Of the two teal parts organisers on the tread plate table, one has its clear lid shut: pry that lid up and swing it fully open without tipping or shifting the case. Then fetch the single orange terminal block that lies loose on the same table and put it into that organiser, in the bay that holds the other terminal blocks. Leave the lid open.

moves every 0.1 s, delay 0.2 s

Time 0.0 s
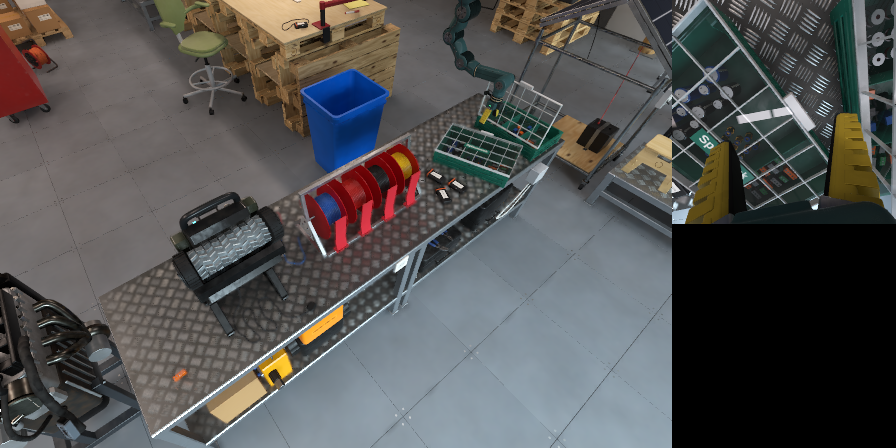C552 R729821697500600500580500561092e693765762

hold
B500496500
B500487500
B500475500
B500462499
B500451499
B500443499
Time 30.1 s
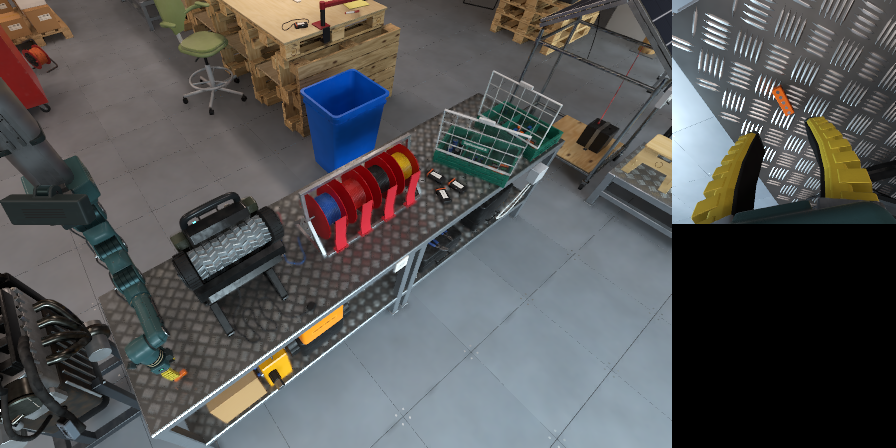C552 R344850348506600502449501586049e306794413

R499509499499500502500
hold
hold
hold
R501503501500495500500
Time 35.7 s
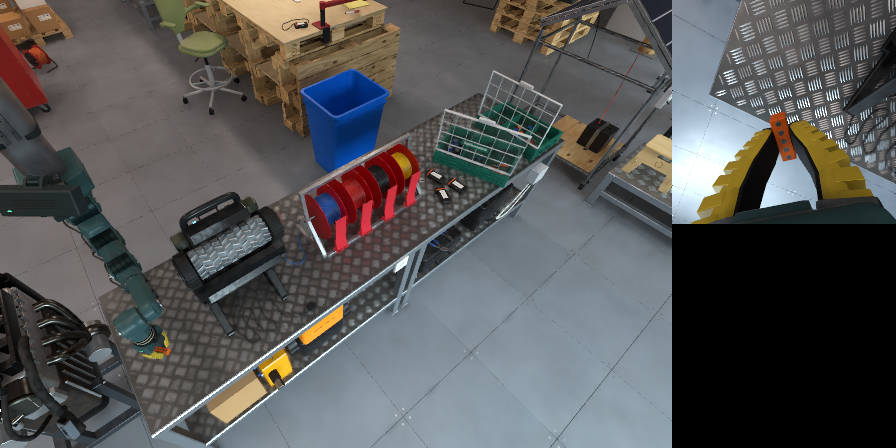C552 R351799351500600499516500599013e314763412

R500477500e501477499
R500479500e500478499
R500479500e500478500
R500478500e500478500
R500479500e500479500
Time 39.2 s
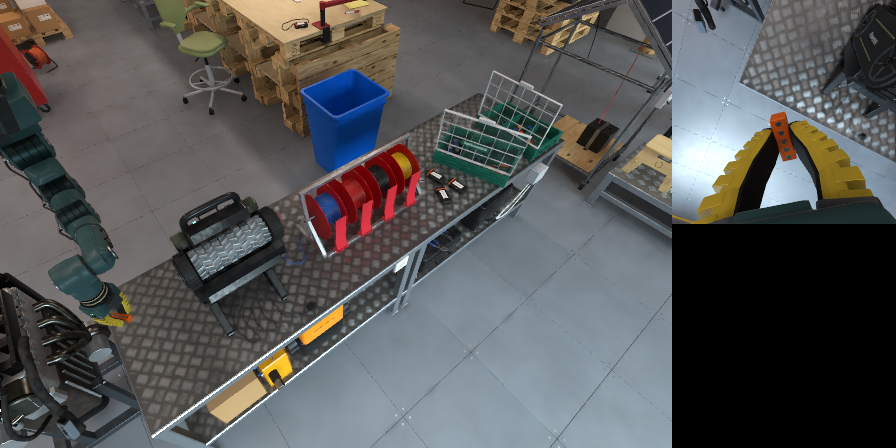C552 R351731351500600499516501599013e314696412

hold
Re500500500
R500499500
Re500499500
hold
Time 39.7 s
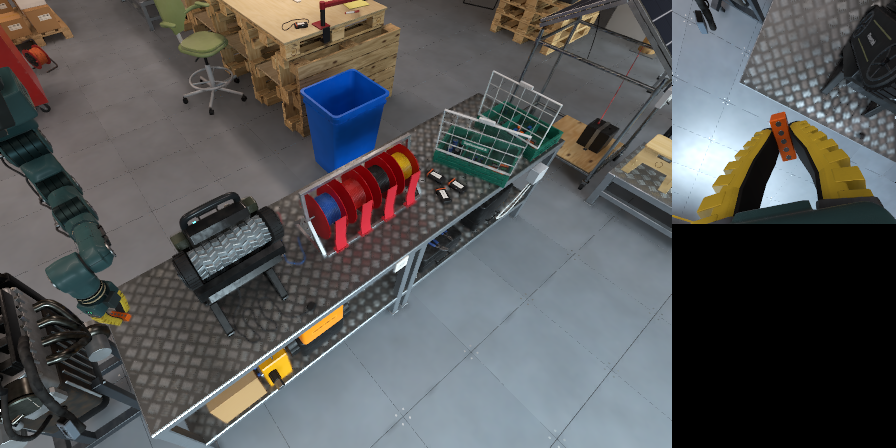C552 R351729351500600499516501599013e314694412

hold
hold
B500501500
B500505500
B500511500
B500516500
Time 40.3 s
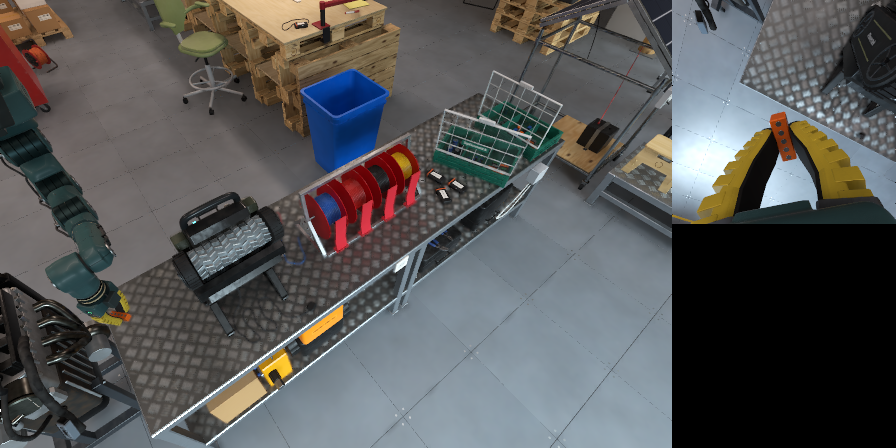C552 R351729351500600499516501599013e314694413

B501521500
B501526499
B500531499
B501535500
B501539500
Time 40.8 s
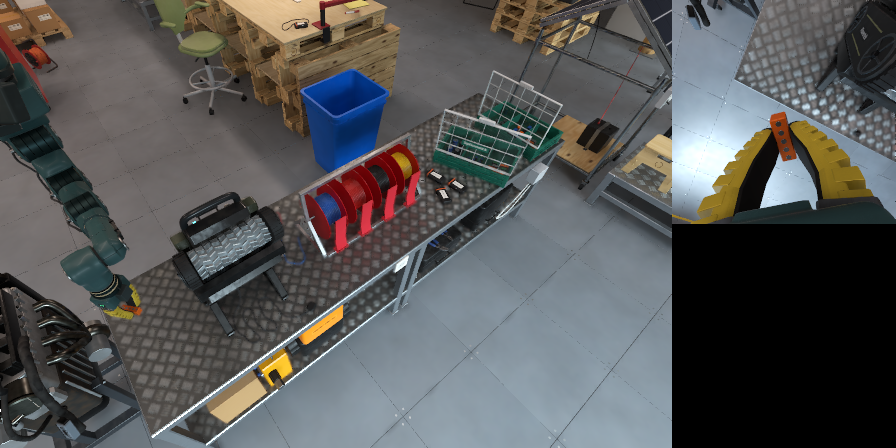C552 R359729358500600499517501599013e323694420

B501544499
B501548499
B501552499
B501555500
B501558499
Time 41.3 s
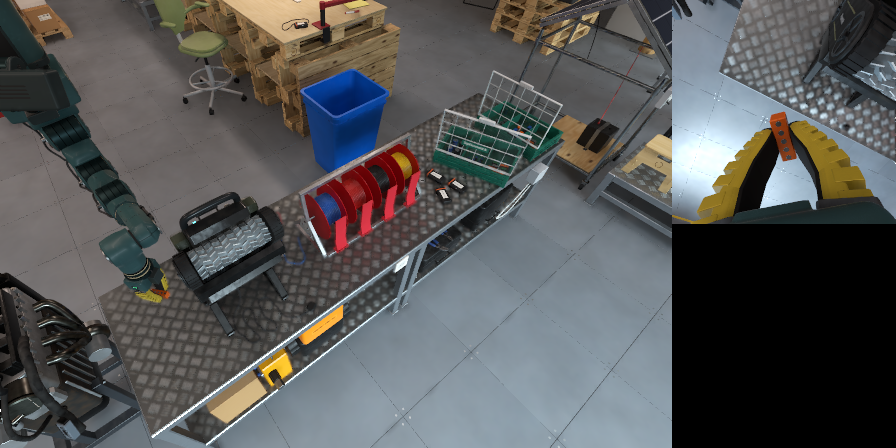C552 R375729369500600499517501599013e338694431

B501561499
B501564499
B501567499
B501570499
B501572499
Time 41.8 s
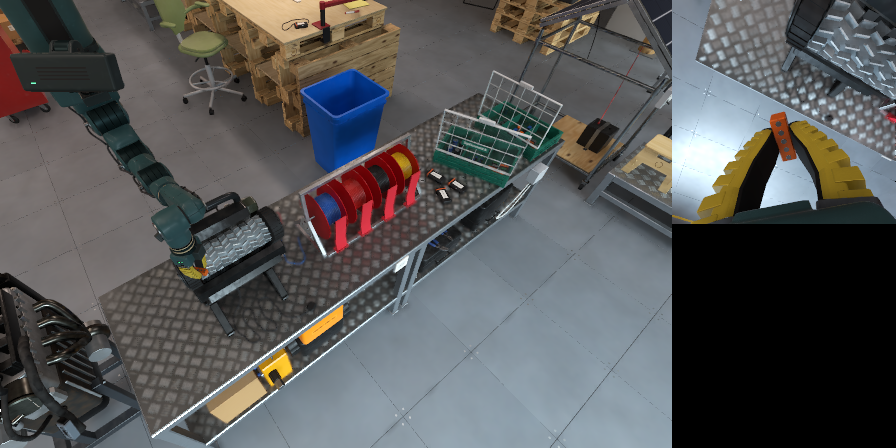C552 R403729391500600499517500599013e369694454

B501573499
B501574499
B501575499
B501576499
B500576499
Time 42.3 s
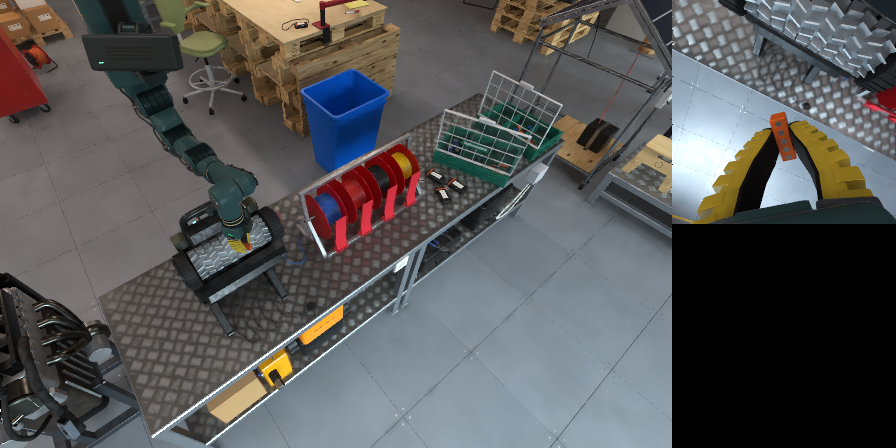C552 R433729414500600499517500598013e400694478

B500576499
B501576499
B501576499
B500575499
B500573499
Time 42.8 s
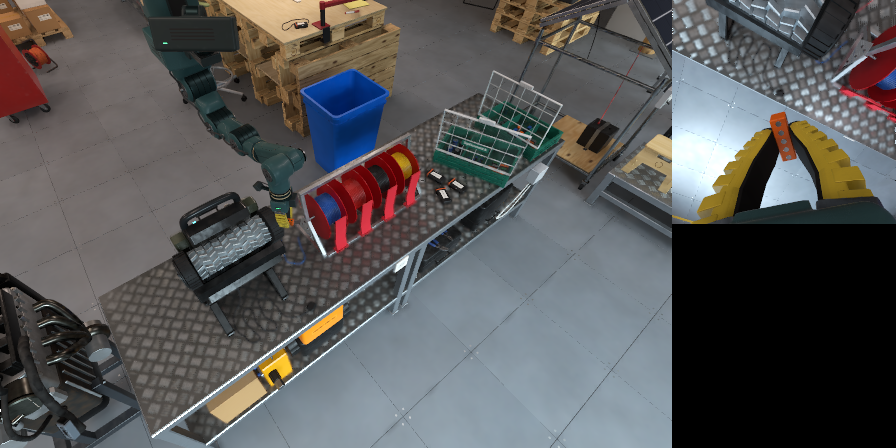C552 R465729438500600499518500598013e432694502

B501571499
B501570500
B500568500
B500565499
B500562499
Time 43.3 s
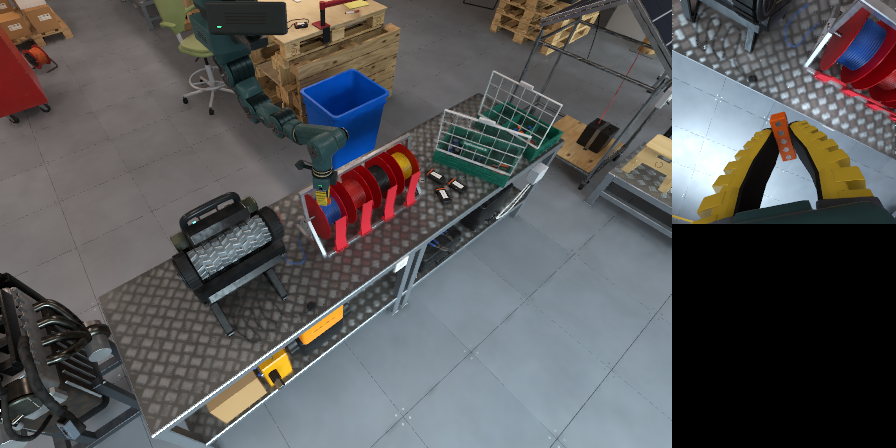C552 R496729461500600499518501598013e463694525

B500559499
B500555499
B500552499
B500548500
B500544500
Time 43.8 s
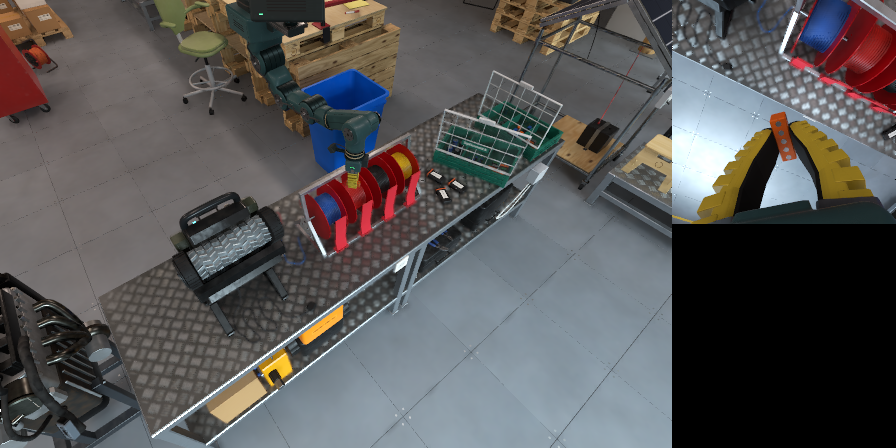C552 R521729480500600499518501598013e487694544

B500540499
B500536499
B500531500
B500526500
B500521500
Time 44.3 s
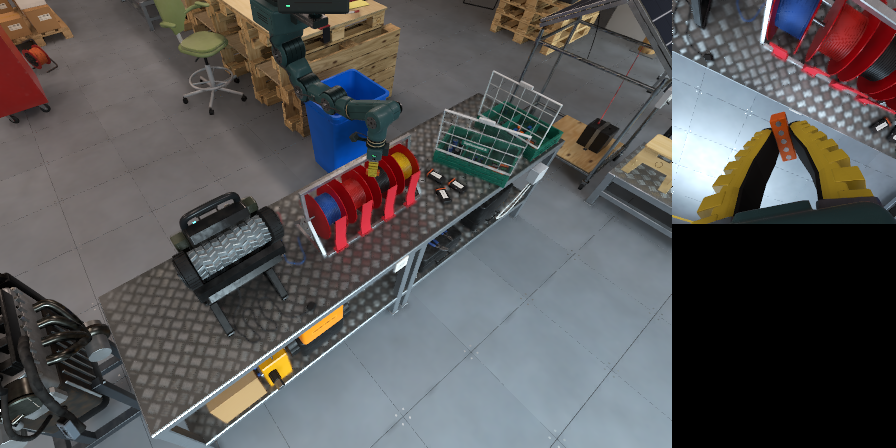C552 R538729493500600499519501598013e503694556

B500517499
B500512500
B500507500
hold
B500503500
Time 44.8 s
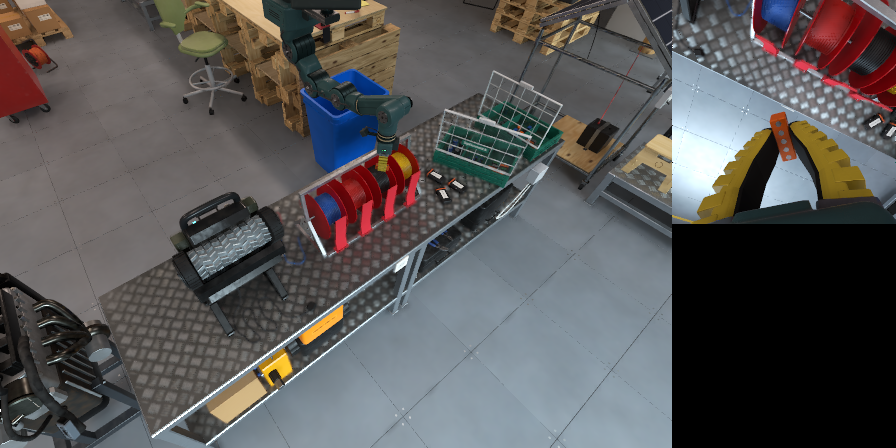C552 R546729499500600499519501598013e510694561

B500508500
B500514500
B500519500
B500524500
B500528500
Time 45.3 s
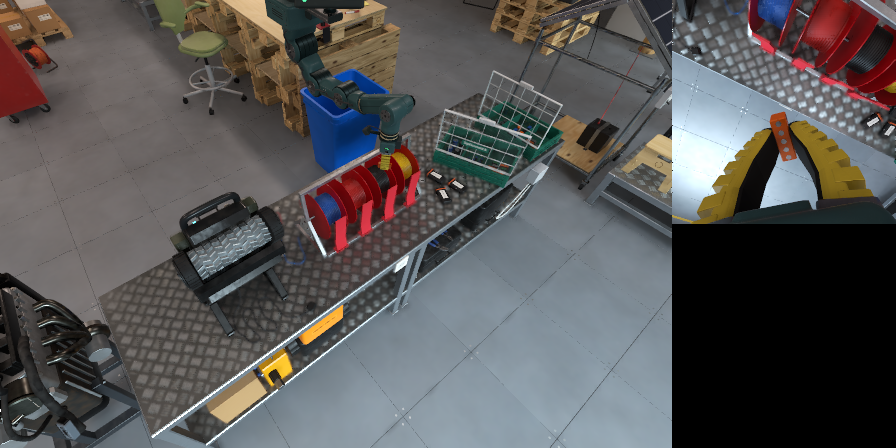C552 R548729501500600499519501598013e512694563

B500533500
B500537500
B500542500
B500545500
B500549500
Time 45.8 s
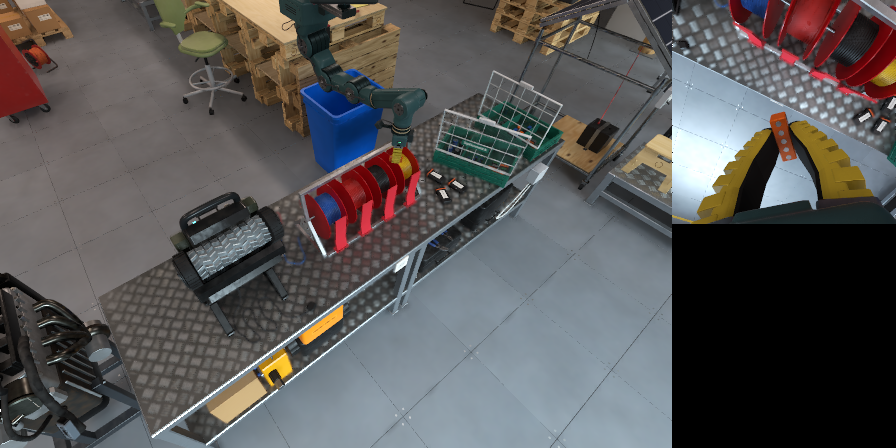C552 R561729510500600499519500598013e525694572

B500553501
B500557501
B500560500
B500563500
B500566500
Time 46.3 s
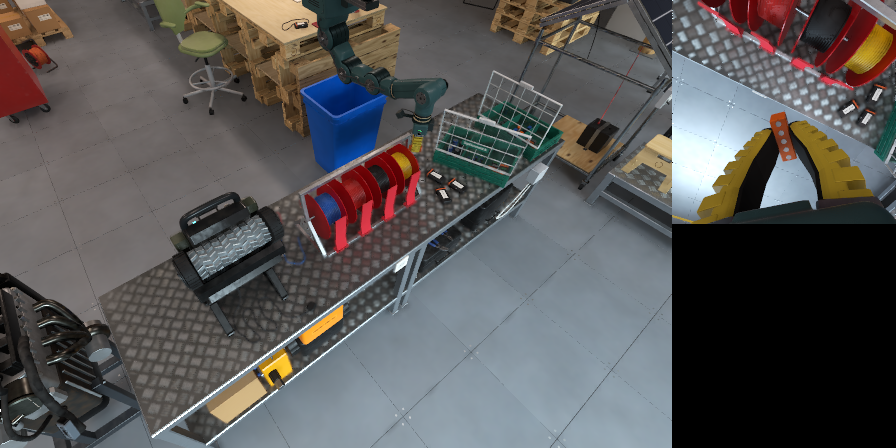C552 R585729529500600499518500598013e551694593

B500568500
B500570500
B500572501
B500574501
B500575500
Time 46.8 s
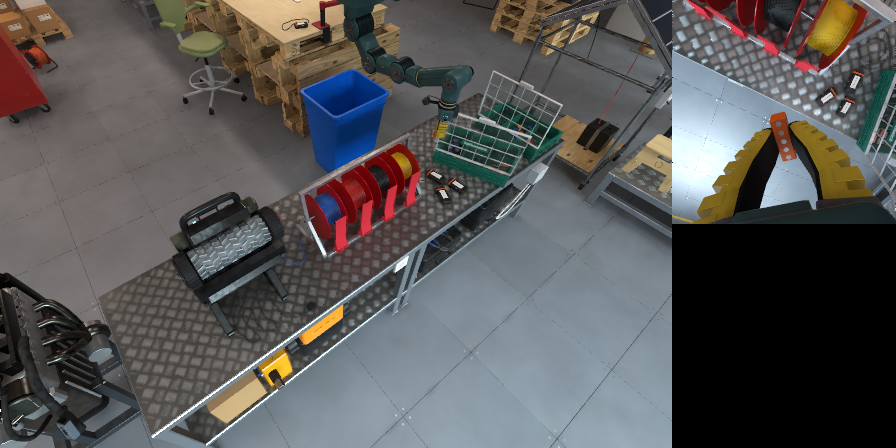C552 R610729548500600499518500598013e575694610

B500575500
B500576500
B500576500
B500576500
B500576501
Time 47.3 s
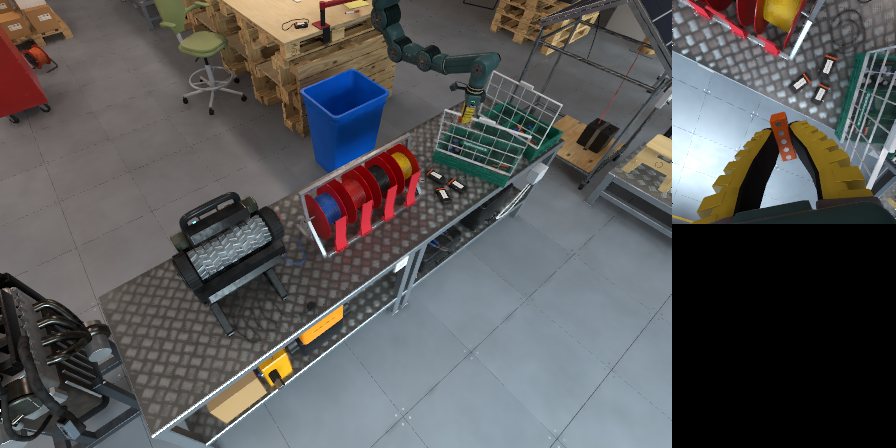C552 R643729573500600499518501598013e607694634

B500575501
B501574500
B501573500
B500571500
B500569500
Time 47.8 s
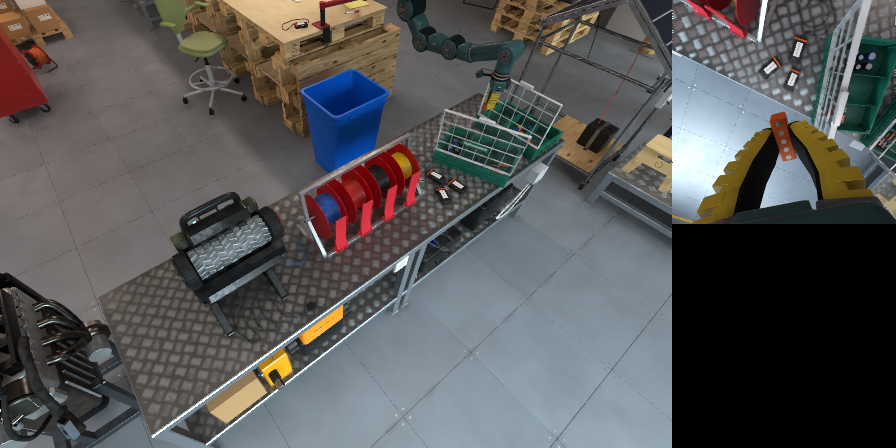C552 R678729599500600499518501598013e645694663

B500566500
B500564501
B500561501
B500558500
B500554500
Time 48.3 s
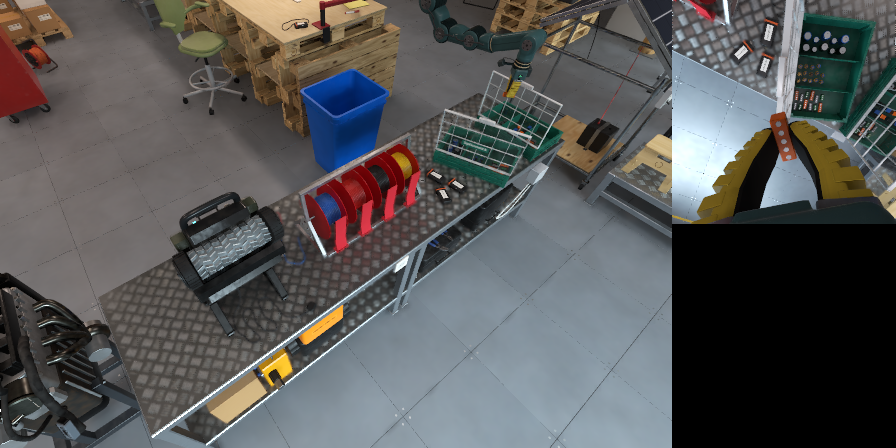C552 R707729621500600499518501598013e673694685

B501551500
B501547500
B500543500
B499538500
B500534500
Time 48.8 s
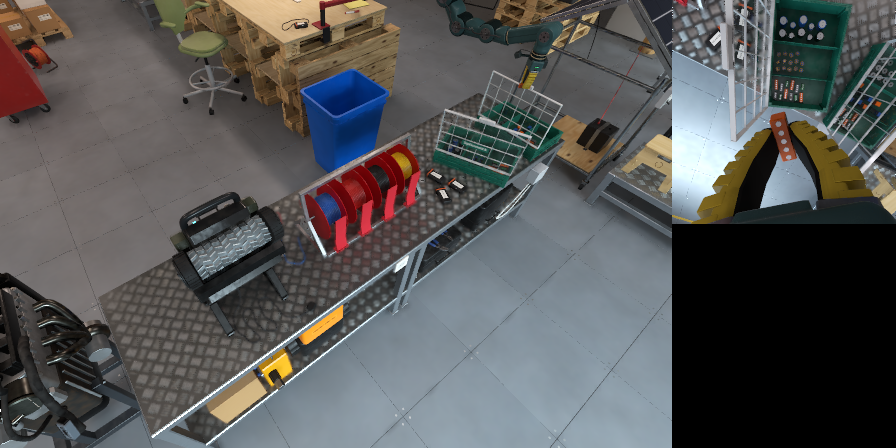C552 R729729638500600499518501598013e694694701

B501529500
B500525500
B500520500
B500515501
B500510501
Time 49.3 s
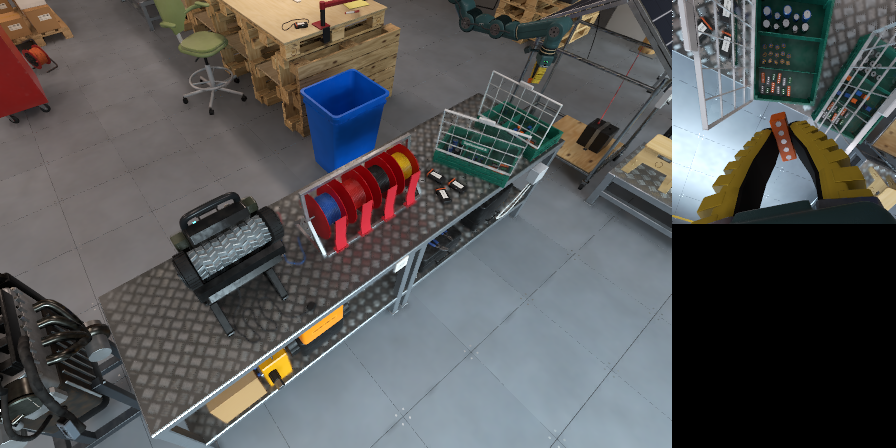C552 R742729648500600499518501598013e706694710

B500505500
hold
hold
hold
hold
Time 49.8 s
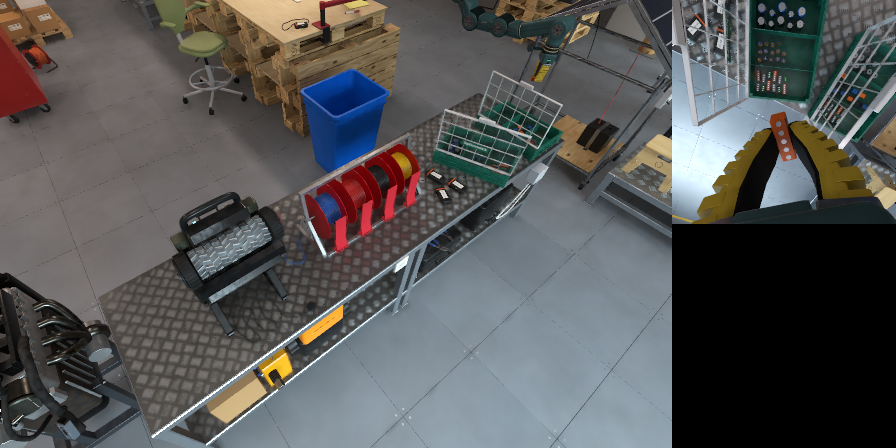C552 R745729650500600499518501598013e708694712

hold
R500502500
R500505500e500505500
R500509500e500510500
R500513500e500514500
R500516500e500516500
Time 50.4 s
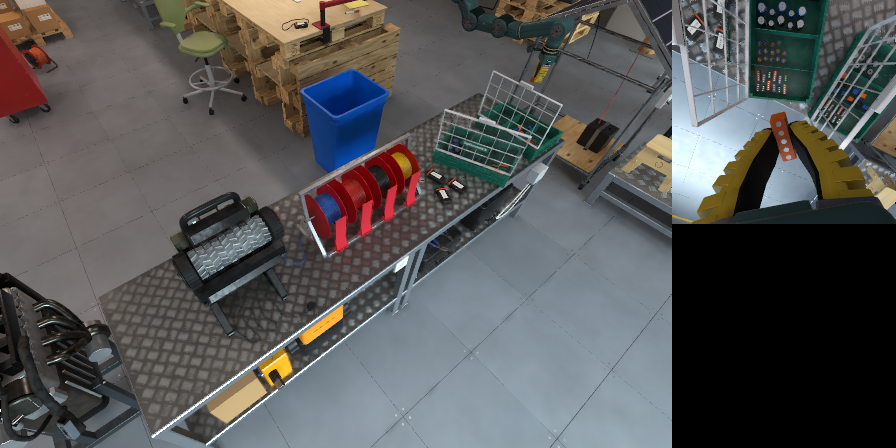C552 R745731650500600499518501598013e708696712

R500519500e500518500
R500522500e500521500
R500525500e499523501
R500523500e500522501
R500521500e500521500
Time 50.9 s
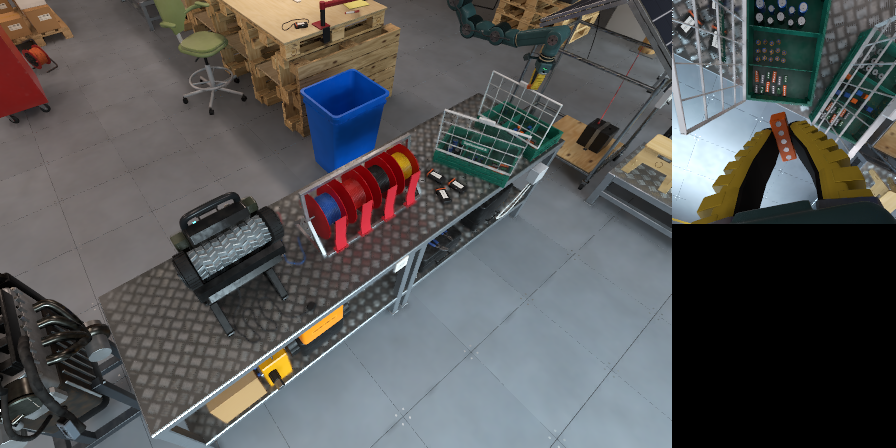C552 R745742650500600499518501598013e708707712

R500520500e500520500
R500519500e500519500
R500518500e500519500
R500520500e500520500
R500520500e500520500
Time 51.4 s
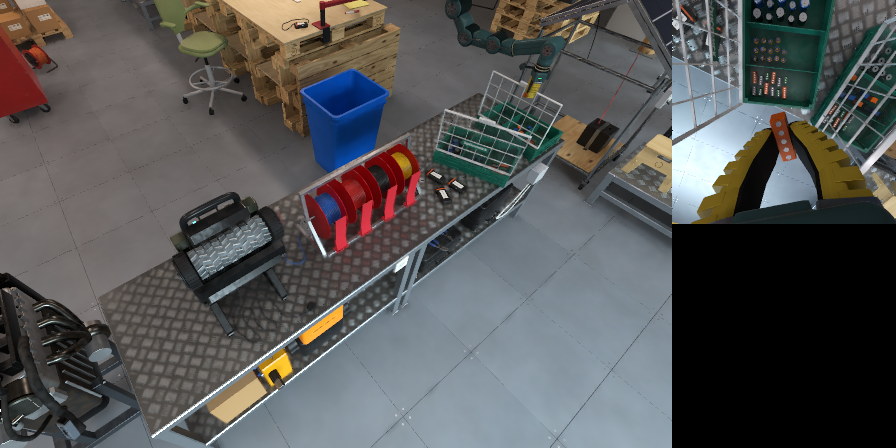C552 R745753650500600499518501598013e708717712

R500519500e500519500
R500518500e500518500
R500517500e500517500
R500516500e500517500
R500517500e500517500
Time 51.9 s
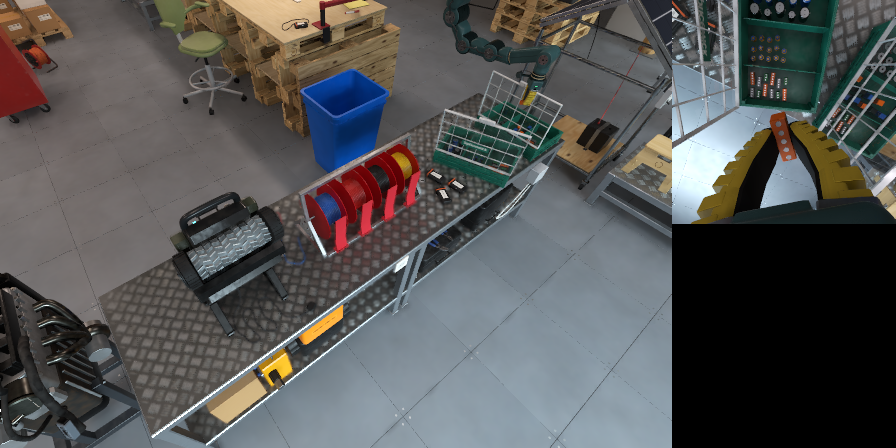C552 R745762650500600499518501598013e708726712

R500517500e500517500
R500517500e500517500
R500516500e501517499
R500517500e500518500
R500519500e500518500
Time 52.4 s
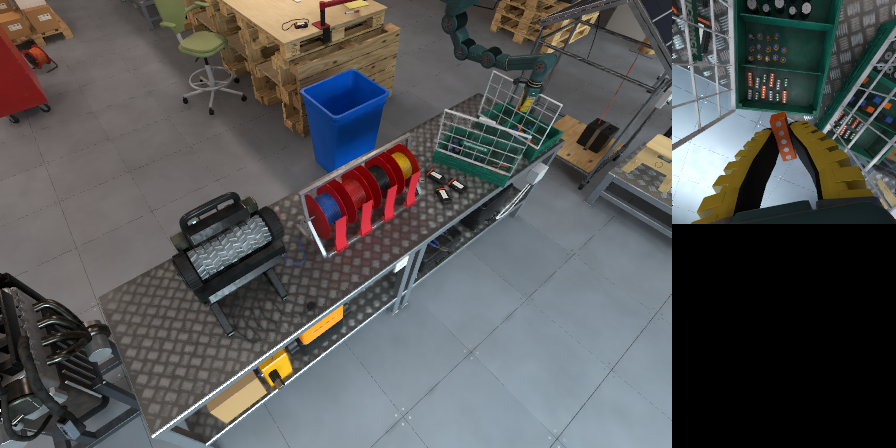C552 R745772650500600499518501598013e708737712

R500517500e500516500
R500515500e500515500
R500514500e500515500
R500516500e500516500
R500516500e500516500
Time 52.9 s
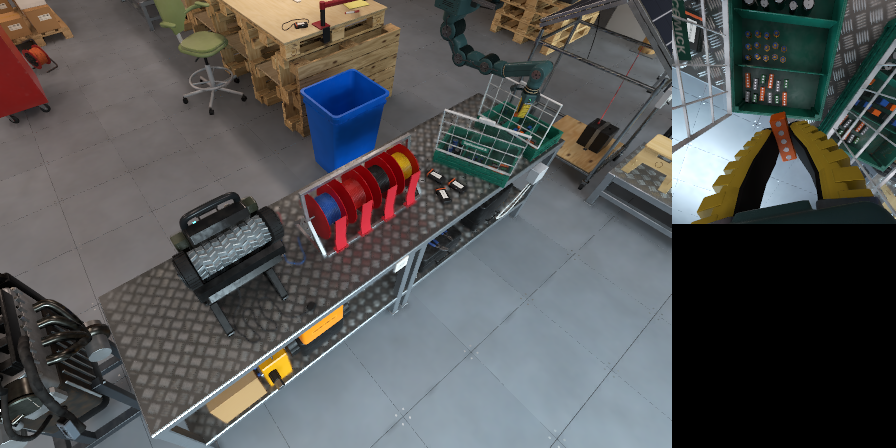C552 R745780650500600499518501598013e708744712

R500515500e501516500
R500516500e500517500
R500517500e500517500
R500516500e500516500
R500516500e500516500
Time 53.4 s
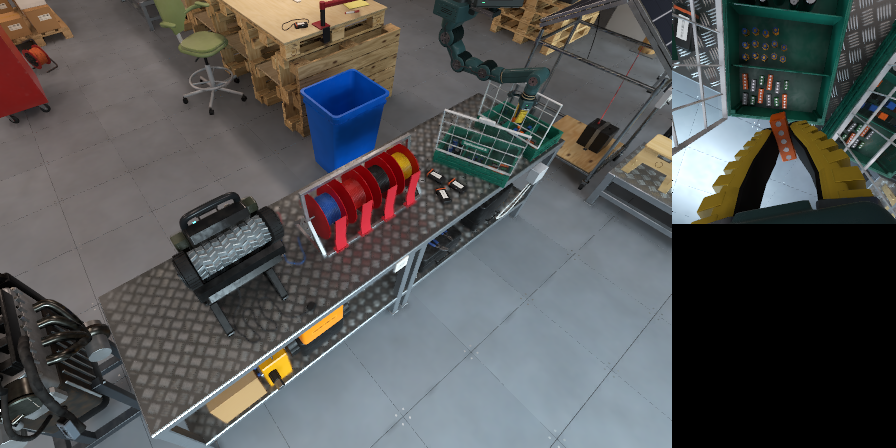C552 R745790650500600499518501598013e708754712

R500516500e500516500
R500515500e501515500
R500515500e501515500
R500514500e500515500
R500515500e500515500
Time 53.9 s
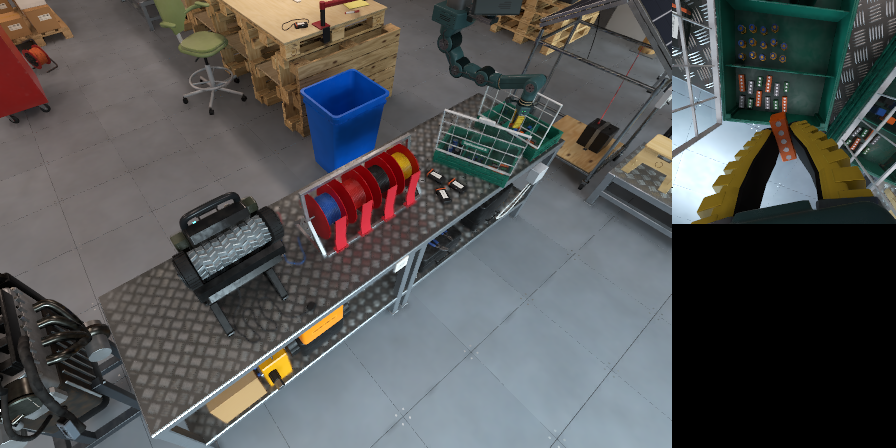C552 R745798650500600499518501598013e708763712

R500515500e500515500
R500516500e500515500
R500515500e500515500
R500514500e501514500
R500513500e500513500
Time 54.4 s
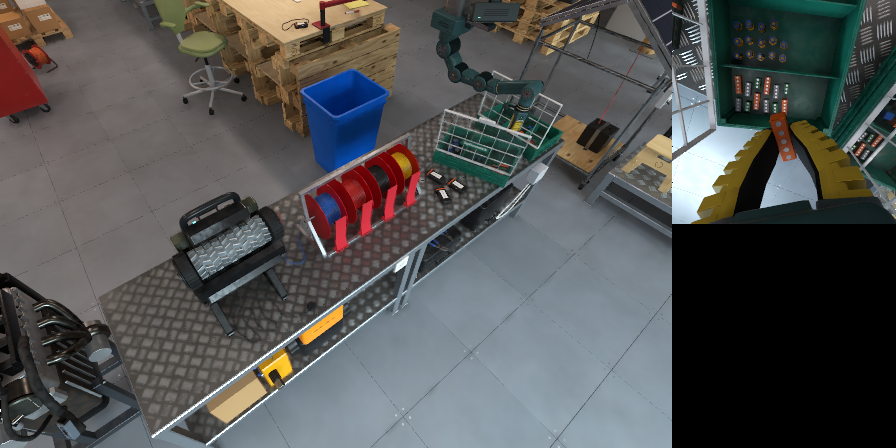C552 R745806650500600499518501598013e708769712

R500513500e500512500
R500512500e500512500
R500512500e500512500
R500512500e500512500
R500511500e500511500
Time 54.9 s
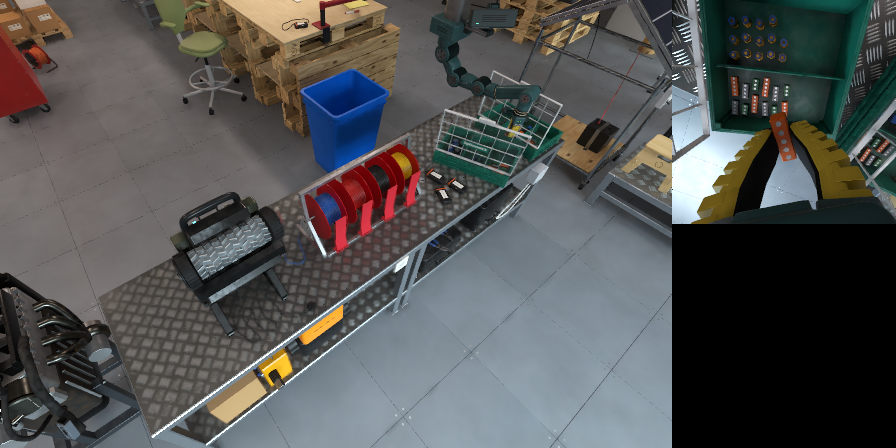C552 R745813650500600499518501598013e708777712

R500510500e500511500
R500511500e501511500
R500510500e501511500
R500507500e501509499
Re501505499
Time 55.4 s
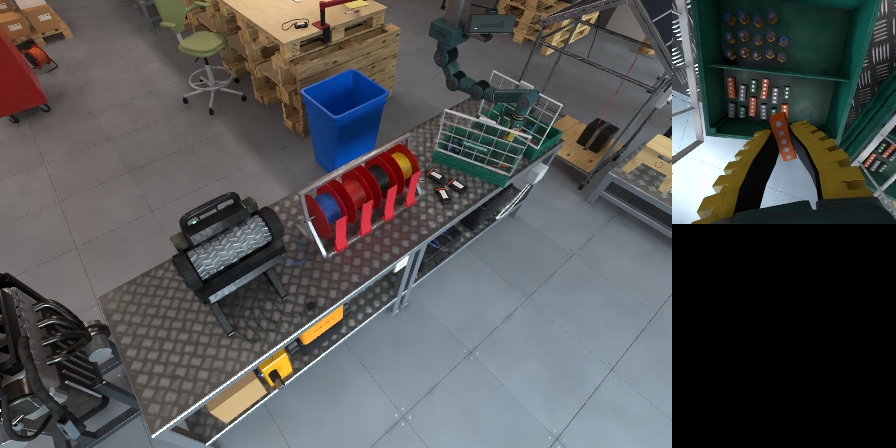C552 R745819650500600499518501598013e708783712

Re501502500
hold
hold
hold
R505511505500505500500
R511523511500510500500
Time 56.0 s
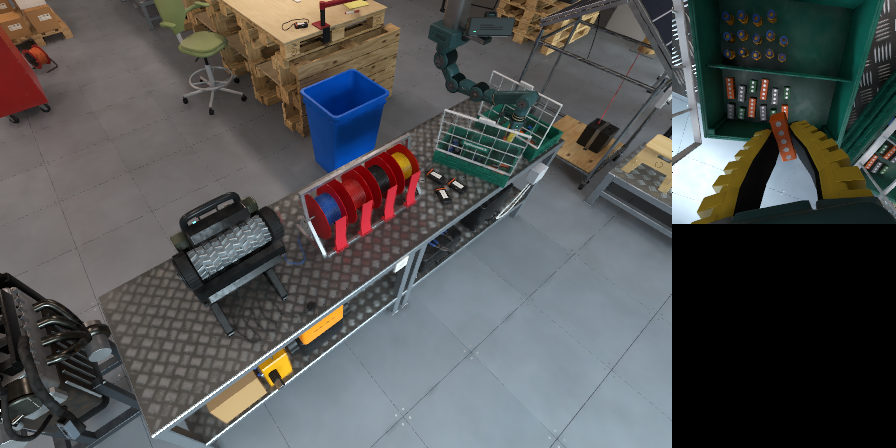C552 R745819650500600499518501598013e708785712

R515533517500514500500
R517536517500516500500
R517537517501516500500
R516533516500514500500
R512524512500511499500
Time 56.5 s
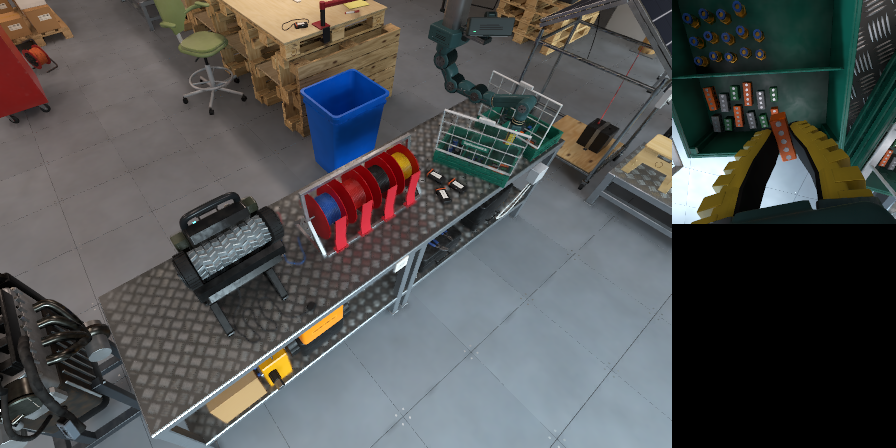C552 R751834657499600500539500592013e710793717

R508516508500507499500
R504507502
R501502501500501500500
hold
hold
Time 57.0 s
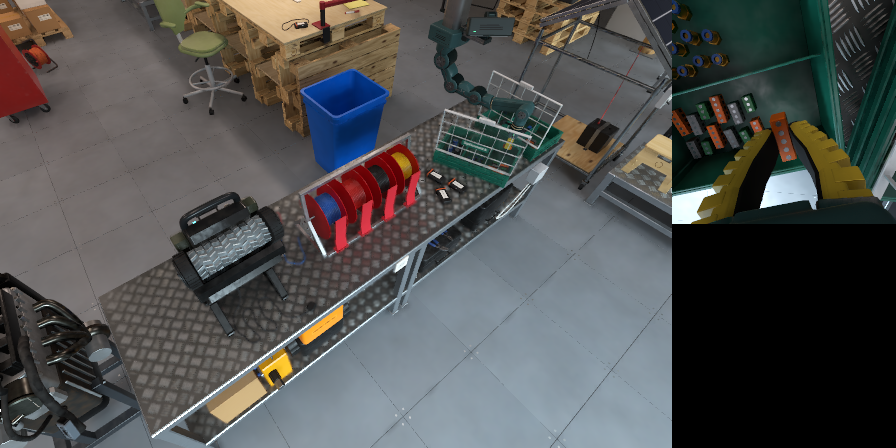C552 R756843661500600500552500586013e711796720

R500513500
R500526500
R499537500
R500538499
R499534500
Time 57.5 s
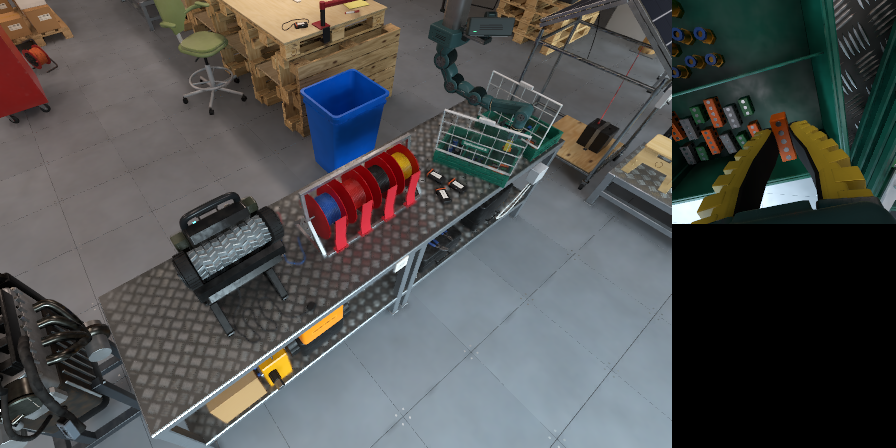C552 R756848661500600500552500585013e711797720

R500525500
R500518500
R501513500
R500511500
R500509500
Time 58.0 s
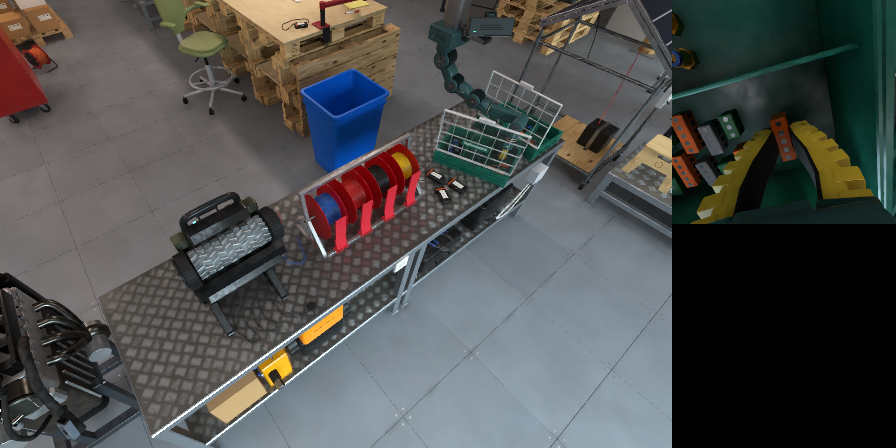C552 R756865661500600500552500585013e710801720

R500505500
R500502500
hold
hold
R500501500500500500525
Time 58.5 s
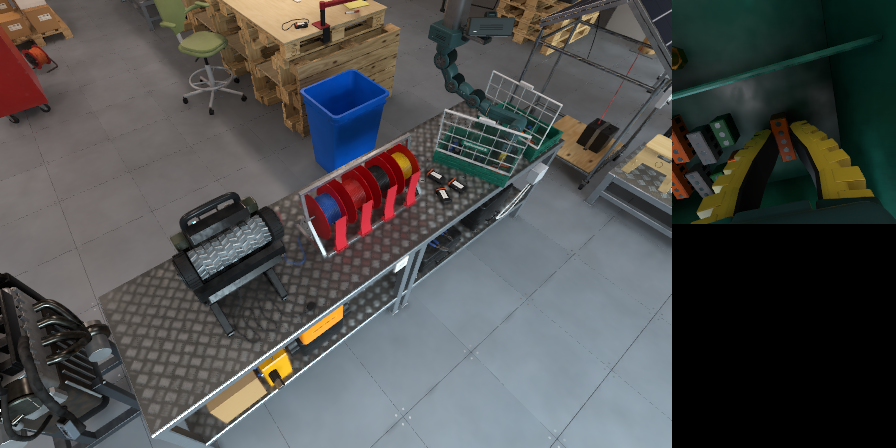C552 R756868661500600500552500585013e710801720

hold
hold
hold
hold
hold
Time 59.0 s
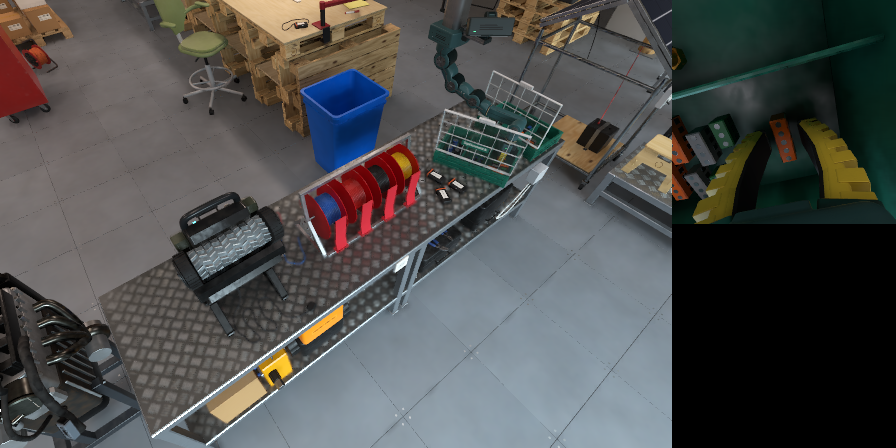C552 R756868661500600500552500585034e711801720

R500492500
R500479500
R500465500
R500455500
R500449500
R500447500
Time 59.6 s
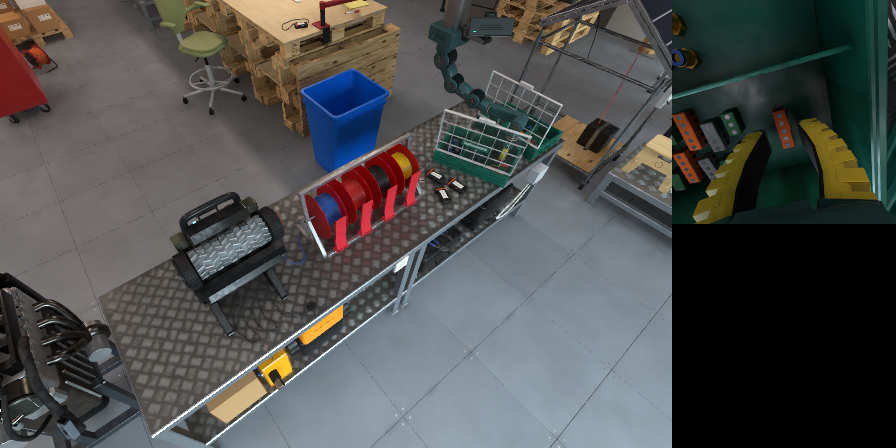C552 R756857661500600500552500585034e710799721

R500449500
R500453500
R500462500
R500473500
R500485500
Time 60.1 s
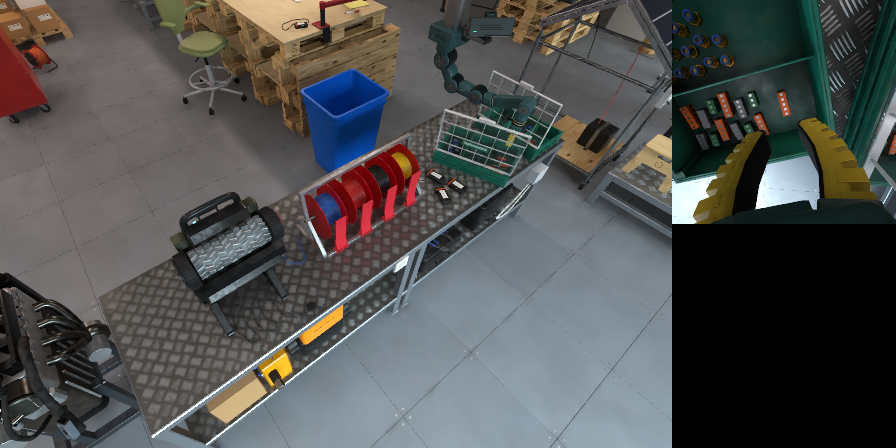C552 R756831661500600499552500585034e712791719

hold
hold
hold
hold
hold
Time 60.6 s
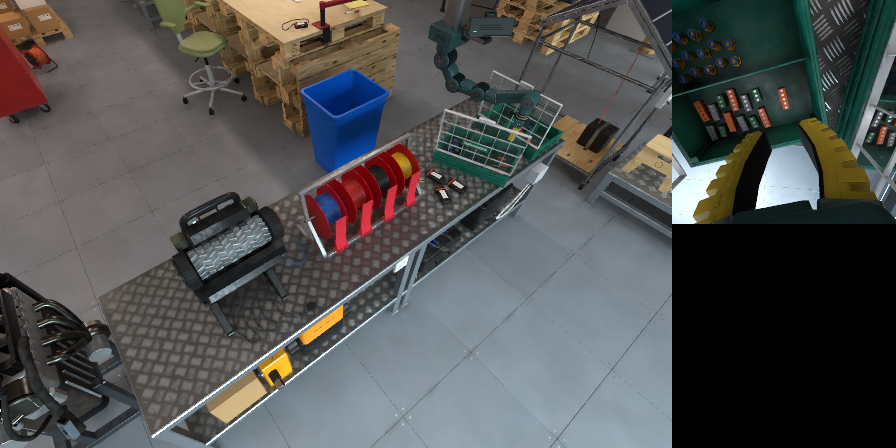C552 R756826661500600500552500585034e712789718

hold
hold
hold
hold
hold
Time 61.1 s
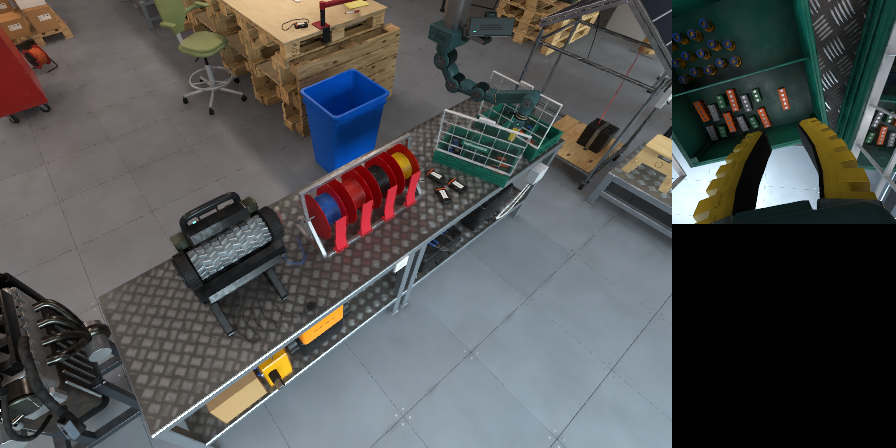C552 R756826661500600500552500585034e712789718

hold
hold
hold
hold
hold
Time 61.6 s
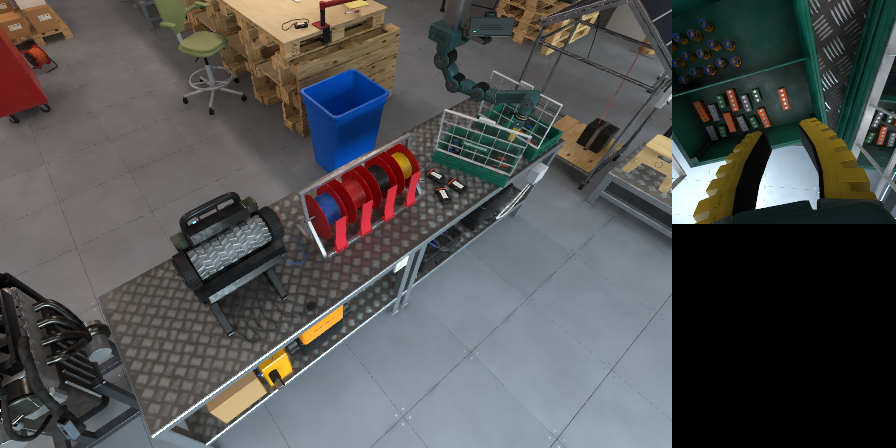C552 R756826661500600500552500585034e712789718

done
